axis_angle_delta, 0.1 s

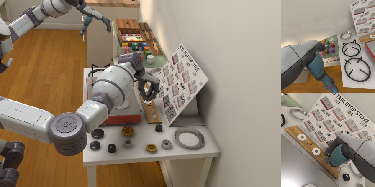R 881 -59 84, 1 0 -100, 97 25 1, 3, tips 22 46 152, 34 70 155, 9 68 154. L 643 415 243, 1 0 -100, -94 -34 -1, 119, tips 21 32 141, 30 -148 141, 6 -150 141. Base. Camera 576 -1195 843, 19 82 -53, 98 -18 8

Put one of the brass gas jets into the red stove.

right position: -4.5 -0.8 2.2; rotation: -0.01 0.03 1.00 6.6; gripper: 0.0; thumb: 0.1 0.9 -0.3; index: -0.1 -0.6 -0.2; middle: 0.0 -0.4 -0.2
left position: 0.0 0.0 0.0; rotation: 0.95 -0.25 0.17 0.1; thumb: 0.0 0.0 0.0; index: 0.0 0.3 0.4; middle: 0.0 0.5 0.4
base: 0.0 0.0 0.0
